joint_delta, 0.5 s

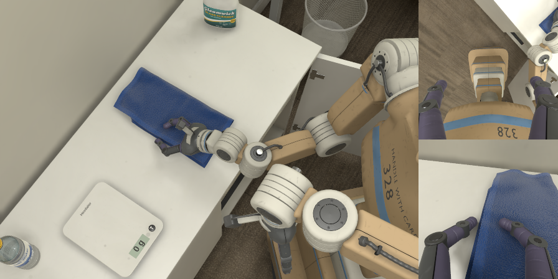R joints 19 -4 -9 86 52 -38 78, 550 -386 749, 69 -50 -53, -59 -81 -1, 34, tips 0 -25 146, 0 25 146. L joints 157 -19 -144 67 4 85 -46, 362 -8 1111, -7 0 -100, 0 -100 0, 126, tips 0 75 146, 0 -74 147. Torso joints 412. Camera 490 146 1996, -5 -37 -93, -98 20 -3

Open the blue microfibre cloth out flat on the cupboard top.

R499501501503499498499491t500505500i500496500
